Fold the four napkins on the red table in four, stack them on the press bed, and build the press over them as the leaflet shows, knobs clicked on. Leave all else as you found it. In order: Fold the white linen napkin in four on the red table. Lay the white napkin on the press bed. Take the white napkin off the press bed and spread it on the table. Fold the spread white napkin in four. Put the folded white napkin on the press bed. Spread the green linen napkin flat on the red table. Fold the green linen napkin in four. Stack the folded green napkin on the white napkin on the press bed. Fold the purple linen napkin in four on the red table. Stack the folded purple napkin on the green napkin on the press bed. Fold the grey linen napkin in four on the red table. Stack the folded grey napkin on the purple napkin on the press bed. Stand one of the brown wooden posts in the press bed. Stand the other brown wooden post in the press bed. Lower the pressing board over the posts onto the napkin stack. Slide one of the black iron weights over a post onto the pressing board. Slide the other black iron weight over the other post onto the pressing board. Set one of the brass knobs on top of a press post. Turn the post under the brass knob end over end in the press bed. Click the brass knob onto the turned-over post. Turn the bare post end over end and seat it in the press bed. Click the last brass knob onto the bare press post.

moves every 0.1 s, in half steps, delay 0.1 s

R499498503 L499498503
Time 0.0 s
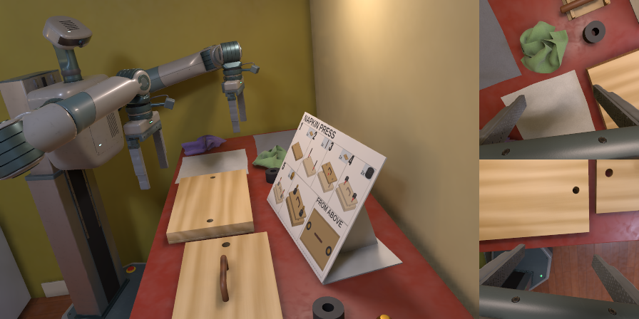C521 R428603493500600500481500402128e380549425 L489602588500600500482500402128e466545670

R508494497499498496500
R523490492499496492500
R545482482499494485500
R564476476501490478500
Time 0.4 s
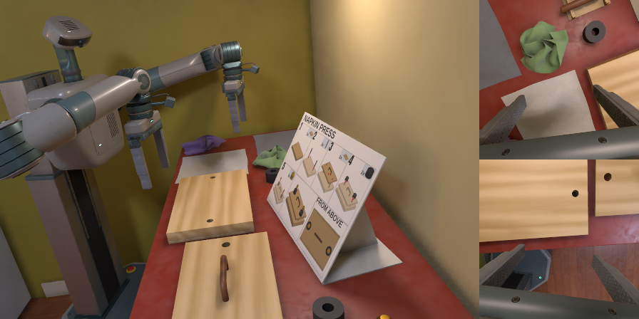C521 R431602492504600500483500401128e380549425 L489602589500600500482500402128e466545670

R576470469500488475500
R584468467501488472500
R586466466499486473500e492502496
R588466467501486472500e493500498
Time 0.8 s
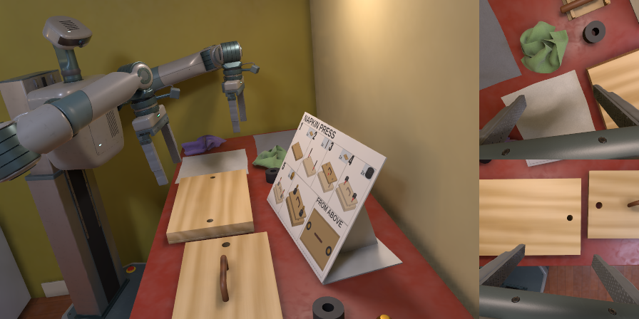C521 R445597487518598501490503401128e378550424 L489601588500600500482500402128e466545670

R586466468498486471500
R586466468500488470500
R586464466498488471500
R586464466500488470500
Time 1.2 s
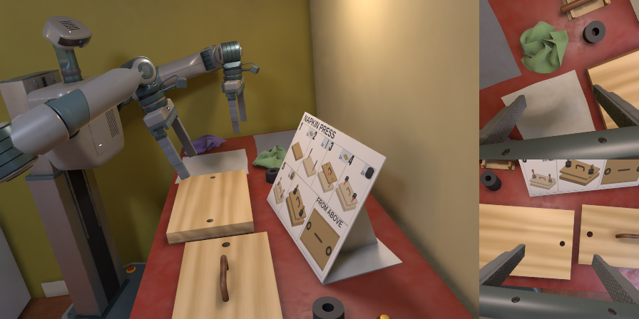C521 R459592481533594504499504400128e377550423 L489601589500600500482500402128e466545670

R586464466498488471500
R586464466500488470500
R584464469498486471500e499508498
R584464469500486470500e503502501
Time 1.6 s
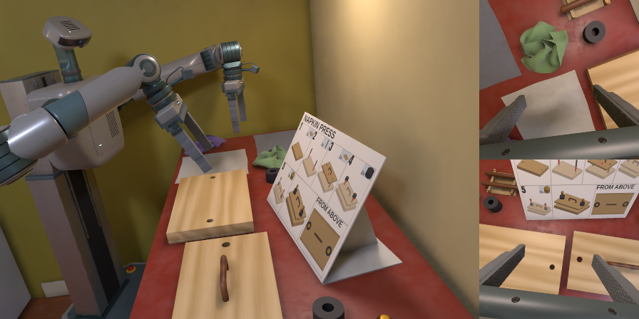C521 R474587475547588507507504400128e377552423 L489601588500600500482500402128e466545670

R584462469500486470500e504506501
R584462469500488470500e507508502
R581464470499488473500
R575466472500490475500
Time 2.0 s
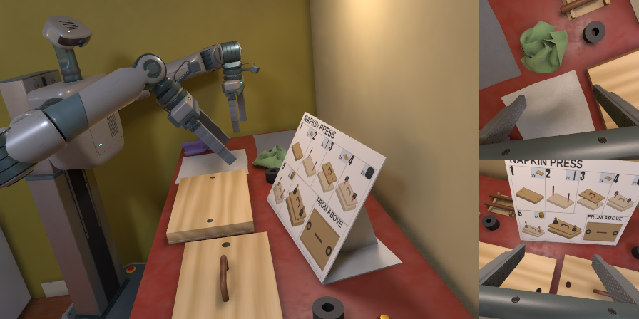C521 R488581470559580511515502401128e377553423 L489602588500600500482500402128e466545670

R562470477499490477500
R549476481500492481500
R532482489
hold
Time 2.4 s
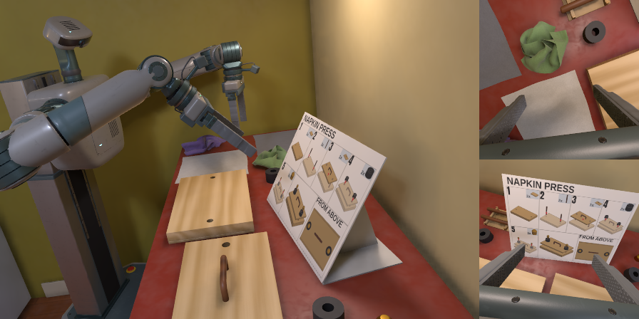C521 R497577466567573514521500402128e378554423 L489601588500600500482500402128e466545670

hold
R501498502499500498500
R499498503
hold
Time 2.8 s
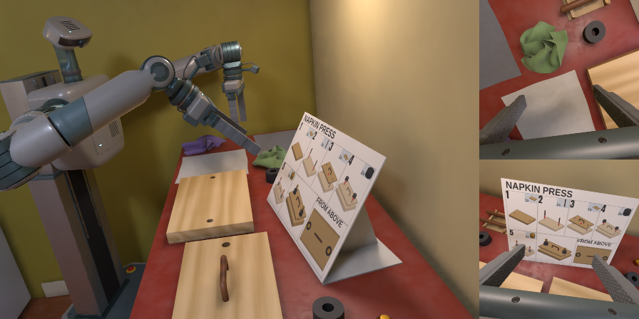C521 R498577466568572514521500402128e379554424 L489601588500600500482500402128e466545670

R496498506
R487500517499502504500
R476504534498502511500
R461508552496504520500
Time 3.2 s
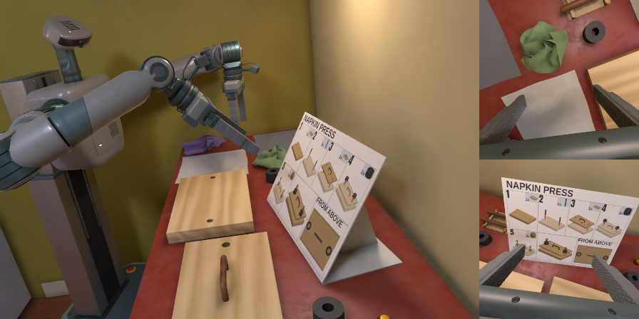C521 R497577467566574514520500402128e379554424 L489601588500600500482500402128e466545670

R451512566496504525500
R443514575495504529500
R440514578496504531500
R438514578496504531500
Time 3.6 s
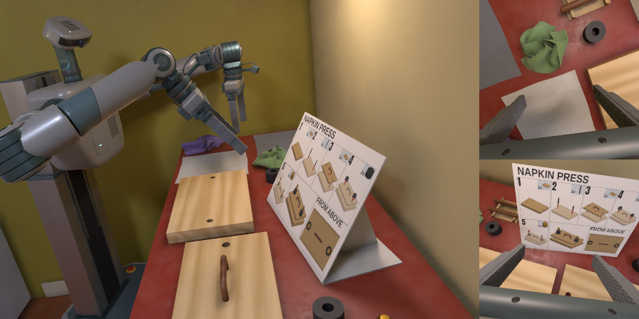C521 R489580479555583511518501402128e385550426 L489601589500600500482500402128e466545670

R440514578496504531500
R438514578496504531500e553468532
R438514578496504531500e554468534
R438512578496506531500e558468539
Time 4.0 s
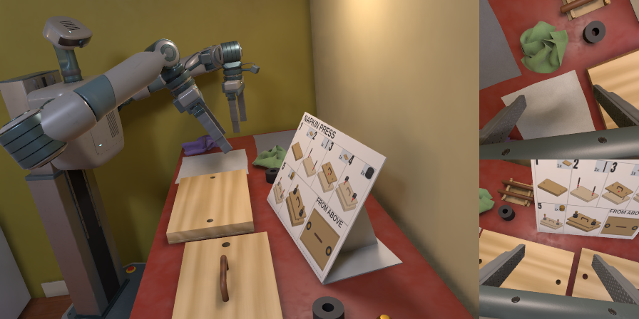C521 R479582491540591507515501401128e393545431 L489601588500600500482500402128e466545670

R438512578496506531500e555472538
R440512578496504531500
R439512576496504531500
R438512577496504531500
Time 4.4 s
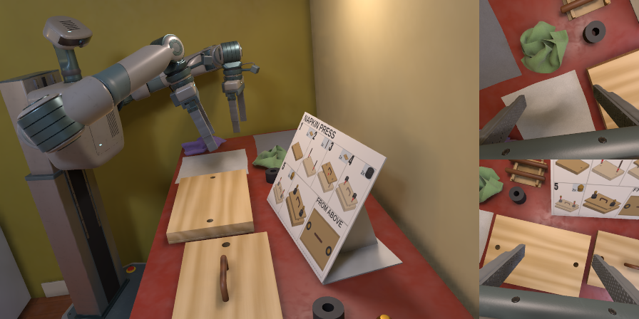C521 R469585504524597504511501401128e401541438 L489602589500600500482500402128e466545670

R438510577495504529500
R441510573495504529500
R448508564496504525500
R457508553497504522500
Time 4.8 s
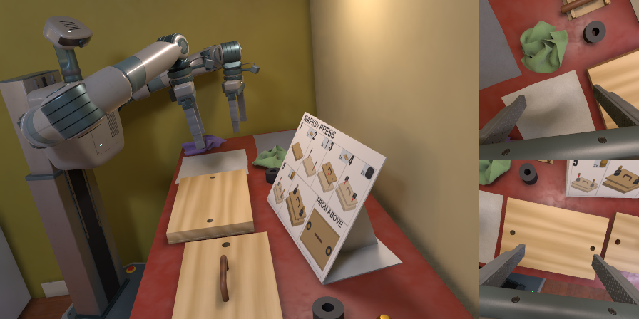C521 R460587516508600501509500400128e410538445 L489602589500600500482500402128e466545670

R467506539497502516500
R479502524
R489500512499500504500
hold
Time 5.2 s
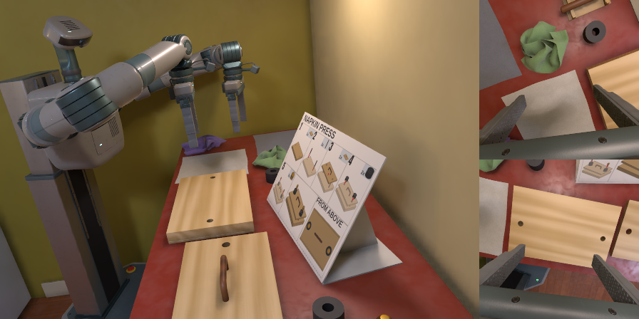C521 R456588521501600499508499400128e414537449 L489602589500600500482500402128e466545670

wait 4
R496496501
hold
hold
hold
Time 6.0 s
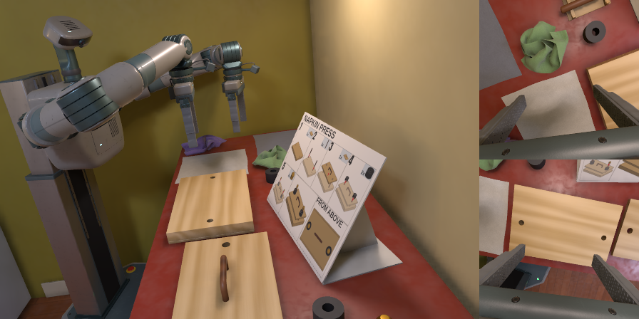C521 R456587521500600500508500400128e414537449 L489601589500600500482500402128e466545670

hold
R498494501e500494500 L498494501
R498484501e500484500 L498484501e501488497
R498468501e500468500 L498466501e501472497
R499450503e501456502 L496450501e501456497
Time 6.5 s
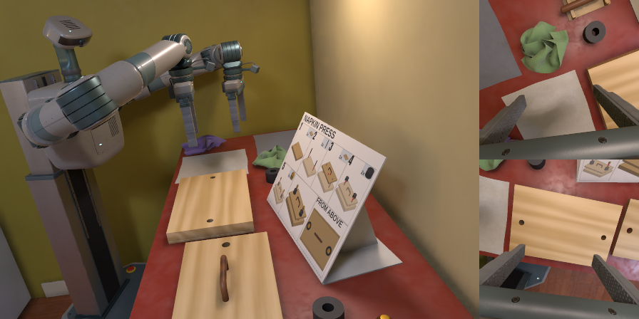C521 R456586521500600500508500400128e414534449 L489600589500600500482500402128e466543670

R499438503e501448502 L496438501e501448496
R497438503e503448503 L496438501e501448496
R498442501e503450501 L498442501e501450496
R498446501e503452501 L498446501e501452497
